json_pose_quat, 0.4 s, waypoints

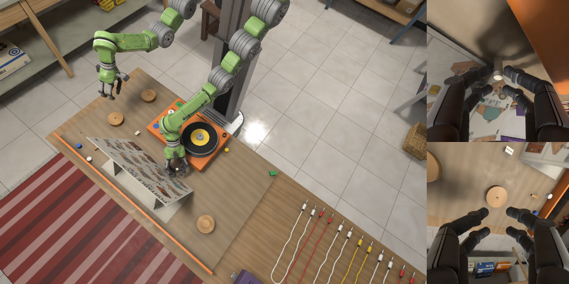R 655 -197 208, 25 0 -97, 89 39 24, 26, tips 18 -22 147, 18 21 147, -18 21 147, -18 -22 147. L 707 249 52, 37 44 -82, -77 64 0, 16, tips 19 16 146, 18 -15 147, -18 -16 146, -18 16 146. Base. Camera 931 517 1114, -39 -20 -90, -62 78 10
{"right": {"position": [0.655, -0.197, 0.208], "rotation": [0.106, 0.549, 0.826, 0.072], "gripper": 0.026, "thumb": [0.018, -0.022, 0.147], "index": [0.018, 0.021, 0.147], "middle": [-0.018, 0.021, 0.147], "ring": [-0.018, -0.022, 0.147]}, "left": {"position": [0.707, 0.249, 0.052], "rotation": [0.272, -0.406, 0.863, 0.126], "gripper": 0.016, "thumb": [0.019, 0.016, 0.146], "index": [0.018, -0.015, 0.147], "middle": [-0.018, -0.016, 0.146], "ring": [-0.018, 0.016, 0.146]}, "base": [0.000, 0.000, 0.000]}

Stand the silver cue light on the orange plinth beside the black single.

{"left": {"position": [0.708, 0.249, 0.053], "gripper": 0.000, "thumb": [0.019, 0.001, 0.140], "index": [0.018, 0.007, 0.137], "middle": [-0.018, 0.006, 0.137], "ring": [-0.018, -0.006, 0.137]}, "base": [0.000, 0.000, 0.001]}
